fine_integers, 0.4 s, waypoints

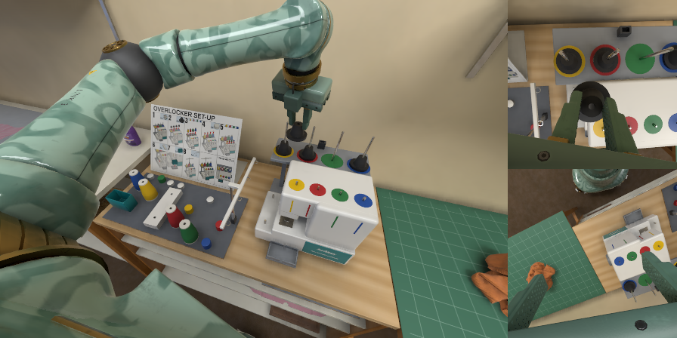R 323 -129 644, 0 0 -100, 0 100 0, 110. L 551 153 393, 32 -1 -95, -6 -100 -1, 25. Base. Head 30 45. Camera 127 41 646, 62 35 -70, 50 -87 0
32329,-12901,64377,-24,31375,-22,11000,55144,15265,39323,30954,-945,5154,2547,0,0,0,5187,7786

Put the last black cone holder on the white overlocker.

32316,-12896,64378,-24,31380,-5,11000,62586,6959,42332,30374,-3784,5208,1580,3,-6,-1,5182,7785
